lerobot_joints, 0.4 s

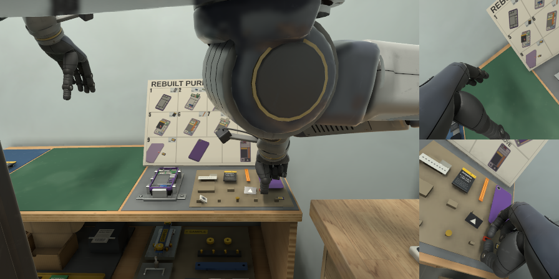R joints 74 82 -113 121 35 -60 73, 427 -265 23, -1 0 -100, 99 -14 -1, 0, tips 17 36 106, 19 55 108, 7 45 63, -10 43 56, -22 42 51. L joints 52 99 -64 107 75 -91 53, 490 189 271, 0 0 -100, -100 0 0, 96, tips 15 12 123, 21 -106 124, 4 -106 125, -13 -107 122, -28 -104 102. Torso joints 580. Base. Camera -192 -174 362, 95 6 -31, 5 -100 -3
{"right_j1.pos": 74.1, "right_j2.pos": 82.3, "right_j3.pos": -112.8, "right_j4.pos": 120.9, "right_j5.pos": 35.0, "right_j6.pos": -59.6, "right_j7.pos": 73.4, "right_grip.pos": 0, "right_thumb_x.pos": 17.4, "right_thumb_y.pos": 36.2, "right_thumb_z.pos": 106.1, "right_index_x.pos": 18.7, "right_index_y.pos": 54.9, "right_index_z.pos": 108.1, "right_middle_x.pos": 6.5, "right_middle_y.pos": 44.8, "right_middle_z.pos": 62.9, "right_ring_x.pos": -10.0, "right_ring_y.pos": 43.5, "right_ring_z.pos": 55.8, "right_little_x.pos": -21.9, "right_little_y.pos": 42.0, "right_little_z.pos": 51.0, "left_j1.pos": 52.3, "left_j2.pos": 98.7, "left_j3.pos": -64.1, "left_j4.pos": 106.7, "left_j5.pos": 75.5, "left_j6.pos": -90.7, "left_j7.pos": 53.3, "left_grip.pos": 100, "left_thumb_x.pos": 15.1, "left_thumb_y.pos": 12.0, "left_thumb_z.pos": 123.1, "left_index_x.pos": 21.1, "left_index_y.pos": -105.7, "left_index_z.pos": 124.2, "left_middle_x.pos": 4.0, "left_middle_y.pos": -106.2, "left_middle_z.pos": 125.3, "left_ring_x.pos": -12.5, "left_ring_y.pos": -106.9, "left_ring_z.pos": 121.6, "left_little_x.pos": -28.1, "left_little_y.pos": -104.4, "left_little_z.pos": 102.2, "t1.pos": 580.1, "forward.pos": 0.0, "left.pos": 0.0, "turn_left.pos": 0.0}

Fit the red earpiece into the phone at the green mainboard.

{"right_j1.pos": 66.7, "right_j2.pos": 83.8, "right_j3.pos": -108.3, "right_j4.pos": 120.8, "right_j5.pos": 38.5, "right_j6.pos": -65.9, "right_j7.pos": 75.7, "right_grip.pos": 0, "right_thumb_x.pos": 18.3, "right_thumb_y.pos": 42.2, "right_thumb_z.pos": 102.5, "right_index_x.pos": 19.8, "right_index_y.pos": 48.7, "right_index_z.pos": 104.5, "right_middle_x.pos": 6.5, "right_middle_y.pos": 44.4, "right_middle_z.pos": 63.0, "right_ring_x.pos": -10.3, "right_ring_y.pos": 42.9, "right_ring_z.pos": 55.9, "right_little_x.pos": -21.6, "right_little_y.pos": 42.1, "right_little_z.pos": 51.2, "left_j1.pos": 52.3, "left_j2.pos": 98.8, "left_j3.pos": -64.1, "left_j4.pos": 106.5, "left_j5.pos": 75.5, "left_j6.pos": -90.7, "left_j7.pos": 53.2, "left_grip.pos": 100, "left_thumb_x.pos": 15.1, "left_thumb_y.pos": 12.0, "left_thumb_z.pos": 123.1, "left_index_x.pos": 21.1, "left_index_y.pos": -105.7, "left_index_z.pos": 124.2, "left_middle_x.pos": 4.0, "left_middle_y.pos": -106.2, "left_middle_z.pos": 125.3, "left_ring_x.pos": -12.5, "left_ring_y.pos": -106.9, "left_ring_z.pos": 121.6, "left_little_x.pos": -28.1, "left_little_y.pos": -104.4, "left_little_z.pos": 102.2, "t1.pos": 579.6, "forward.pos": 0.0, "left.pos": -0.1, "turn_left.pos": 0.0}
